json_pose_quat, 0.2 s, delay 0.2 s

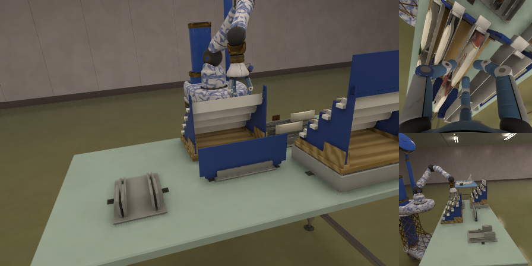R 519 -46 201, 7 -1 -100, 100 -3 7, 36, tips 0 -28 147, 22 13 147, -22 13 147. Base. Camera 1552 -500 492, -90 24 -36, 28 96 -7
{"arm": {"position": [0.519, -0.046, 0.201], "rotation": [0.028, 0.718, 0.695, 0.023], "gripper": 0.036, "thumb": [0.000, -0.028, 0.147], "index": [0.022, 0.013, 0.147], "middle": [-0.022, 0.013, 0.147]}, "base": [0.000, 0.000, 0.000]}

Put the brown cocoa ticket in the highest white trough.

{"arm": {"position": [0.506, -0.024, 0.247], "gripper": 0.021, "thumb": [0.000, -0.021, 0.146], "index": [0.014, 0.008, 0.145], "middle": [-0.014, 0.009, 0.145]}}
